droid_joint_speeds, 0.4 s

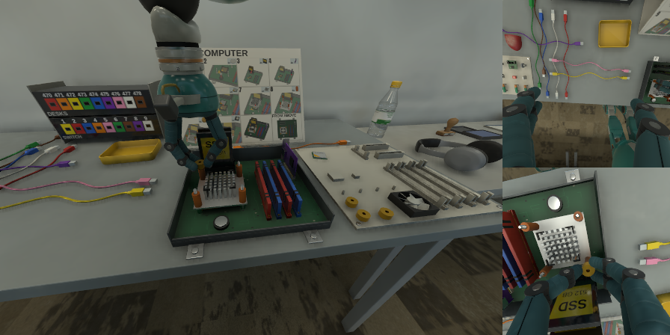R joints 101 24 -86 76 92 -77 -9, 484 44 72, 1 0 -100, 14 99 0, 9, tips 0 -13 145, 12 12 146, -12 13 146. L joints 98 77 -62 80 -81 107 -62, 511 372 313, 0 1 -100, 0 -100 -1, 126, tips 0 75 145, 12 -74 147, -12 -74 147. Torso joints 467. Base. Head -8 33. Camera 196 -13 236, 83 -12 -54, -14 -99 0

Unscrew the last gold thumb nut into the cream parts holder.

[0.00, 0.00, 0.01, -0.01, -0.01, 0.00, -1.38, 1.00, 0.000, -0.021, 0.009, 0.000, 0.017, 0.007, 0.000, 0.019, 0.006, 0.00, 0.00, 0.00, 0.00, 0.00, 0.00, 0.00, 0.00, 0.000, 0.000, 0.000, 0.000, 0.000, 0.000, 0.000, 0.000, 0.000, 0.000, 0.000, 0.000, 0.000, 0.00, 0.00]
